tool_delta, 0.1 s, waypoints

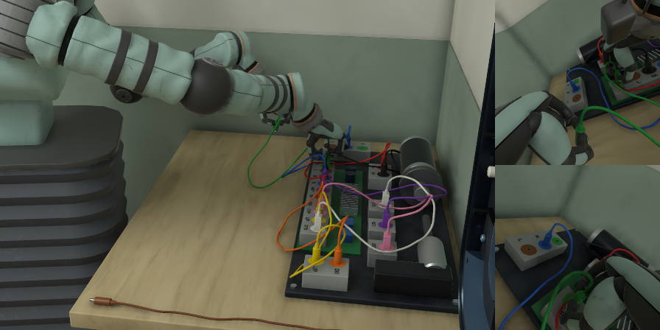R 174 589 1388, -3 96 26, 100 0 10, 8, tips 15 26 90, 15 55 92, 5 37 61. L 74 554 1485, 4 97 -25, -98 -1 -19, 3, tips 15 -27 90, 15 -47 92, 6 -38 53. Base. Camera 1484, 0 40 92, 100 -1 0

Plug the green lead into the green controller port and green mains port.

R501500496500501500501t500500501i500500500m500500502 L500501500500500500497t502484491i504516489m500500500 B500500500
